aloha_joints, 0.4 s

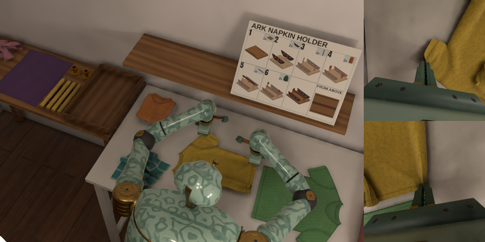R joints 100 28 -71 93 115 -122 7, 624 -125 30, 17 2 -99, 98 11 17, 4. L joints 98 20 -62 77 110 -129 11, 677 126 41, 18 0 -98, -98 -10 -17, 3. Torso joints 121. Base. Camera -483 -244 1648, 57 24 -78, 40 -92 1
[1.711, 0.342, -1.088, 1.339, 1.918, -2.247, 0.190, 0.03, 1.750, 0.489, -1.245, 1.625, 2.000, -2.127, 0.114, 0.04, 0.121, 0.000, 0.000, 0.000]

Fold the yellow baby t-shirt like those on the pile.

[1.741, 0.402, -1.119, 1.505, 1.957, -2.266, 0.310, 0.00, 1.733, 0.519, -1.236, 1.712, 1.927, -2.099, 0.140, 0.00, 0.121, 0.000, 0.000, 0.000]
